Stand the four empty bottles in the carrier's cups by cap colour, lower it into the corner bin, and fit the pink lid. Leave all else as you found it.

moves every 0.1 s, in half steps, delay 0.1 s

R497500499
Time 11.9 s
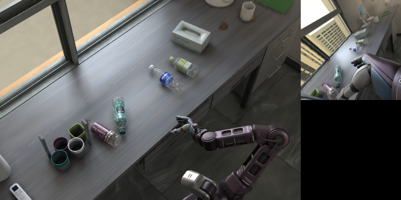C555 R529871475409536520530526592081t513490603i518589604m503590605r489590602l476588586e626838441

Rm500499500
Ri498500500m500484499r500491501l500498501
R499500498i496500500m500463488r500464495l502480506
Ri496500500m501453468r502447473l505455497
Ri497500500m502465463r502458456l506449473
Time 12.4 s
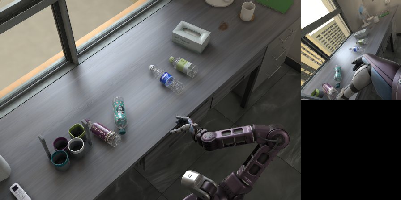C555 R529871475409536520530526592073t513490603i515589604m503561599r489564601l478575591e626838441

Rm501485474r502481463l503469461
Rl501490471
Rm500499495l500500487
Rm500500496r500500496l501500495
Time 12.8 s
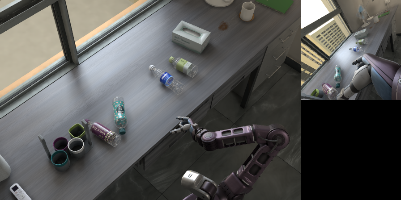C555 R529871475409536520530526592061t513489603i513589604m505536566r491533559l482532554e626838441

R497498499
R497492499r500500498e500494500
R497484499e502484499
R499474498e503474501
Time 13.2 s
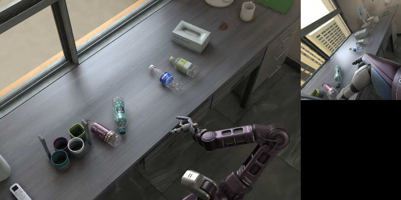C555 R529870475409536520530526592061t513489603i513589604m505537563r491533556l482532550e626837441

R499468498r500501500e501468502
R499460498e501460502
R497454499e502456499
R497446499e502454496
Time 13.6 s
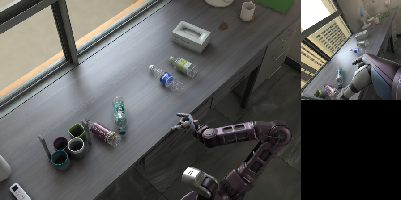C555 R529863475409536520530526592061t513489603i513589604m505537563r492534556l482532550e626831441

R497444499e502454496
R499446498e502454496
R499454498e502456499
R497456499e501456502
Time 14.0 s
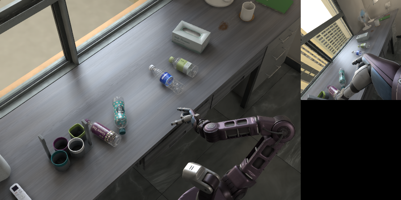C555 R529852475409536520530526592061t513489603i513589604m505537563r492534556l482532550e626821440

R497456499e501456502
R497454499e502456499
R497456499e502458499
R497458499e501460502
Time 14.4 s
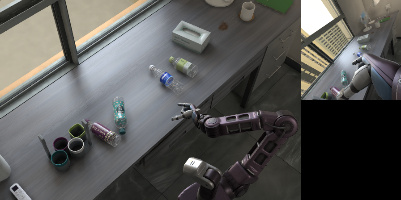C555 R529843475409536520530526592061t513489603i513589604m505537563r492534556l482532550e626812440

R499456498e503458501
R499456498e503456501
R499454498e502454499
R497456499e501456502
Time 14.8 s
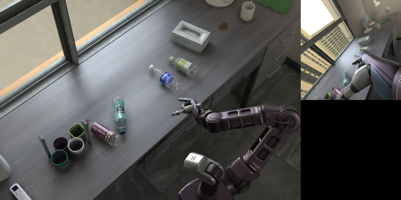C555 R529834475409536520530526592061t513489603i513589604m505537563r492534556l482532550e626803440

R497454499e500456500
R497454499e501456502
R497452499e502454499
R497456499e501456502
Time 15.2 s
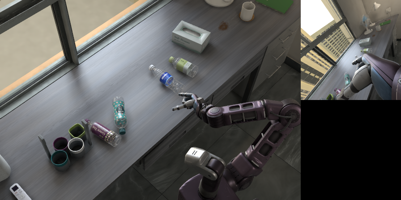C555 R529825475409536520530526592061t513489603i513589604m505537563r492534556l482532550e626794440

R497454499e503456501
R499454498e503456501
R499454498e502456499
R496454498e502456499
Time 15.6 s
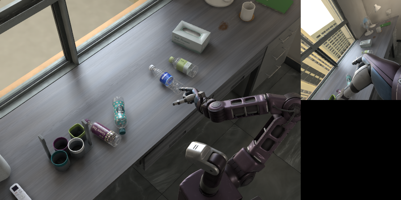C555 R529815475409536520530526592061t513489603i513589604m505537563r492534556l482532550e626784440

R496458498e501458502
R497456499e501458502
R497454499e503456501
R497454499e502456499
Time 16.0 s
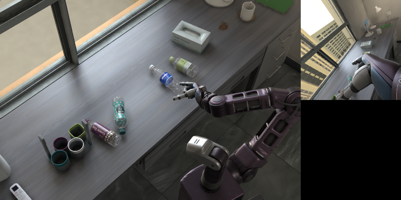C555 R529808475409536520530526592061t513489603i513589604m505537563r492534556l482532550e626775440

R499458498e503458501
R499456498e503456501
R497454499e501454502
R497456499e501456502
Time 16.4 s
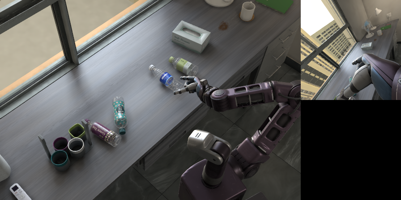C555 R529797475409536520530526592061t513489603i513589604m505537563r492534556l482532550e626766440

R497462499e500458504
R497472499e501466506
R497480499e500476504
R497488499
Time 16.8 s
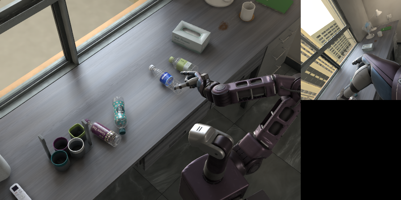C555 R529790475409536520530526592061t513489603i513589604m505537563r492534556l482532550e626758441

hold
R498498497
hold
hold
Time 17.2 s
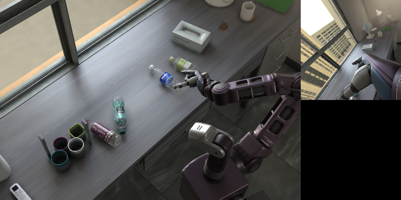C555 R529790475409536520530526592061t513489603i513589604m505537563r492534556l482532550e626756441

hold
B501499502
B502497508
B505493516
B508488526
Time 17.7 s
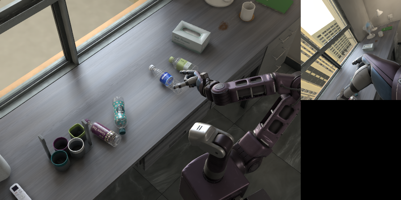C555 R527789475409536518529526592061t513489603i513589604m505537563r492534556l482532550e625756442

B512484535
B515481544
B517478551
B519475558
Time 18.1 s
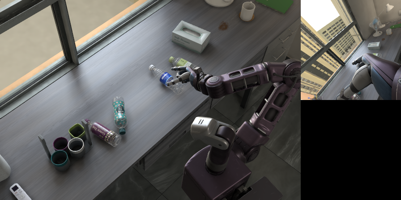C555 R521789479407536510520526595061t513489603i513589604m505537563r492534556l482532550e621756456

B522472566
B524470571
B525468574
B526467577
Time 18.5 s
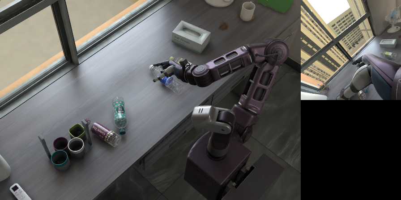C555 R503789485407536489499526597061t513489603i513589604m505537563r492534556l482532550e608756481

B527466579
B527466581
B527466581
B527466580
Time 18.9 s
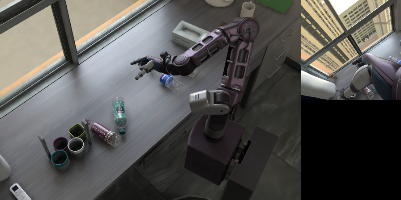C555 R484789486413536467475526593061t513489603i513589604m505537563r492534556l482532550e587756507

B527467578
B525469573
B524470570
B522472565
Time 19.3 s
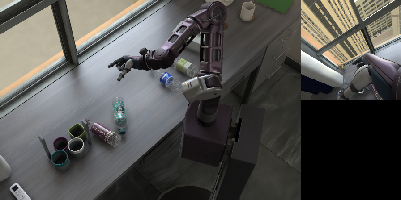C555 R464789483423536448455526585061t513489603i513589604m505537563r492534556l482532550e560756527

B519475558
B517478551
B514481543
B511485534
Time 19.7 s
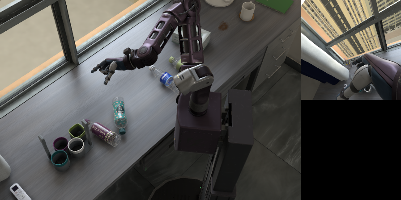C555 R451789478433536436441526576061t513489603i513589604m505537563r492534556l482532550e536756538

B508489526
R502498496 B505493516
B502497507
hold
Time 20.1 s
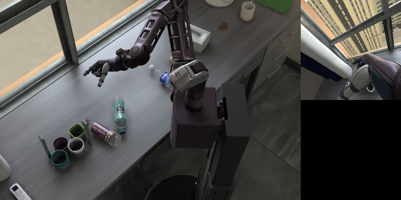C555 R446789475437536431436526572061t513489603i513589604m505537563r492534556l482532550e525756542

hold
hold
R500502500496500498500
R500508504492502493500
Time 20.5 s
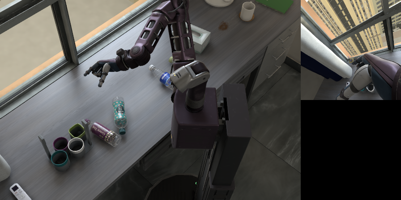C555 R447789475437536431436526572061t513489603i513589604m505537563r492534556l482532550e525756542

R502512508486504487500
R504516511477504481500
R507518512470504476500e513522523
R509520511461506472500e515528526
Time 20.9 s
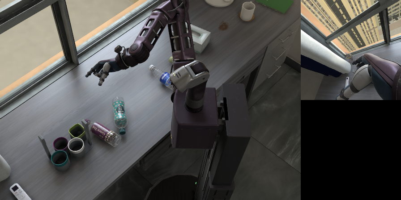C555 R447792477439535429440538570061t513489603i513589604m505537563r492534556l482532550e525759545

R510520510452506468500e514534529
R511516507443506466500e515544535
R512510505435504463500e516550537
R513502502427504461500e515558538
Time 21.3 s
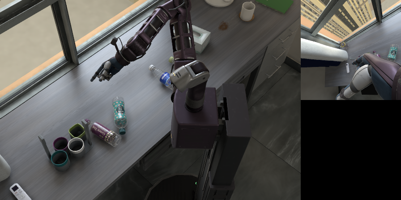C555 R449795480442520421456574551061t513489603i513589604m505537563r492534556l482532550e528765551

R510492501416506463500e515564538
R503480505410508464500e514570536
R495468512403508463500e511578535
R487460521396510463500e507586533
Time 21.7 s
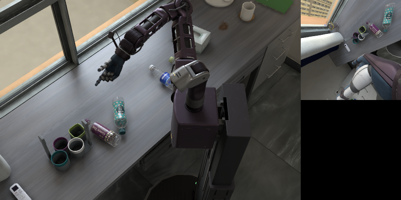C555 R451792481440487421481598499061t513489603i513589604m505537563r492534556l482532550e531777558

R477458536390514464500e505592529
R466460554387516463500e502596524
R455468570389520462500e499594519
R445484585388522461500e494598513
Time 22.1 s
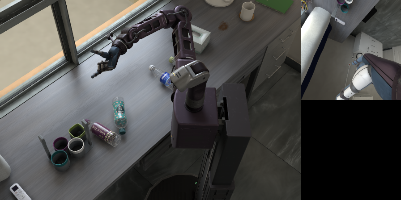C555 R445782491425454452500572430061t513489603i513589604m505537563r492534556l482532550e532794563

R435504595391526459500e491598508
R426528605395530454500
R423556607402532450500
R424584601410534448500e480586489
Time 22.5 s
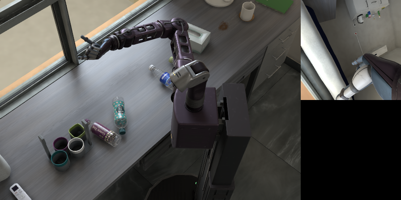C555 R431785513407463503495505400061t513489603i513589604m505537563r492534556l482532550e531813565

R431610588421534442500e478582485
R440632569430530434500e476576482
R452644546440522431500e477566481
R468646521450514432500e475558477
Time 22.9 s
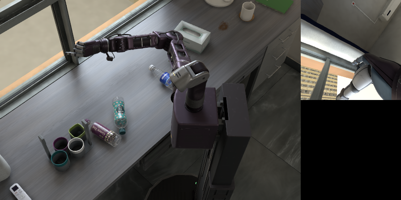C555 R418810531406514531466462414061t513489603i513589604m505537563r492534556l482532550e526829562

R483644498458506432500e475552477
R498634480467496434500e476542479
R509618467471490438500e479538480
R517600458476484447500e479532480
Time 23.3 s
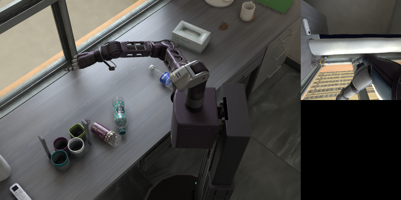C555 R415837531422557525447459426061t513489603i513589604m505537563r492534556l482532550e521840557

R523582455480482454500e483526482
R525562458484482463500e485520486
R523544464488484470500e489516488
R518532471490486478500
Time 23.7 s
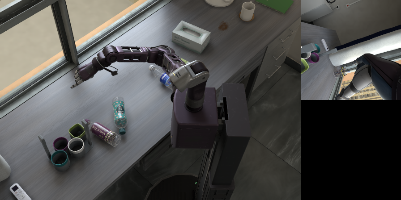C555 R420857522445584505443467424061t513489603i513589604m505537563r492534556l482532550e517846554

R513520479492490486500
R506510487496494493500
hold
hold
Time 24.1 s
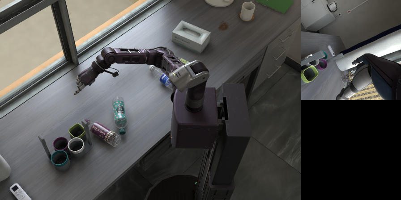C555 R423861518453588498445469422061t513489603i513589604m505537563r492534556l482532550e516847552

hold
hold
R501496497
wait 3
R501530497t500511501i500489501
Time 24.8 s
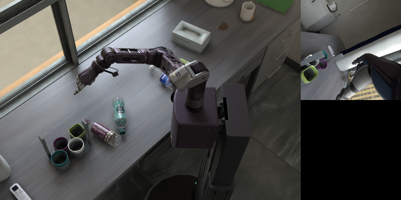C555 R423860518453588498445469422061t513489603i513589604m505537563r492534556l482532550e516847552

R501562497t500512501
R502590496t500514501i500486501
R502602496t500512500i500487500
R504610495i500493500
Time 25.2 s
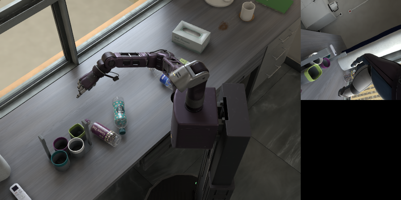C555 R423871518453588498445469422043t513501605i513577605m505537563r492534556l482532550e518851550

R502610496t500510500i500490500m500500499r500500499l500500499
R502612496t500503500i500497500m501500500l500501500
R501610497502498499500t500502500
R498602497t501509498i501489498m500500499l500500499
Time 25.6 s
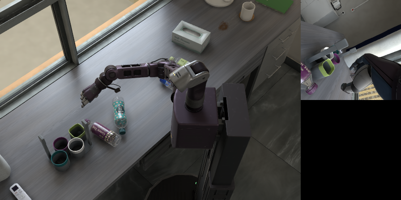C555 R423893518453588498445469422026t513512605i513565605m505537562r492534555l482533550e520860544

R493592495t501521496i502478495m500500497r500500498l500500498
R488582495t500499500i500503500m499500500r500500501l500499500
R486572496i499511502m500500501r500500501l500500501
R487570498m500500502
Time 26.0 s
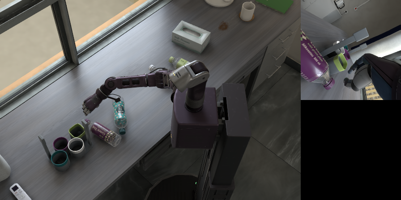C555 R422913517453588497446469422007t513525603i514552603m505536560r492534554l482533549e517868536

R487566498
R487562498
R490550499
R495530499
